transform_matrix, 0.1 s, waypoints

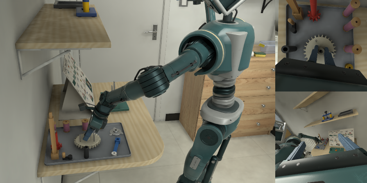R 355 -270 572, 27 96 -7, 95 -28 -12, 110. L 399 523 43, 39 26 -88, 56 -83 0, 21. Base. Camera -305 1224 729, 49 -76 -43, -83 -56 4
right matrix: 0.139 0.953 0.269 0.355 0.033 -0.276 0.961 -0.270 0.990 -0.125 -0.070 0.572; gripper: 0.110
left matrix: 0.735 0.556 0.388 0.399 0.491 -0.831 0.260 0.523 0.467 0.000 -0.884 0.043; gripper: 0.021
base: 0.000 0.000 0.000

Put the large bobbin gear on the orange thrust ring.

right matrix: 0.139 0.953 0.269 0.354 0.032 -0.276 0.961 -0.270 0.990 -0.125 -0.069 0.573
left matrix: 0.732 0.562 0.385 0.401 0.497 -0.827 0.263 0.518 0.466 -0.001 -0.885 0.062; gripper: 0.000
base: -0.001 0.000 0.000
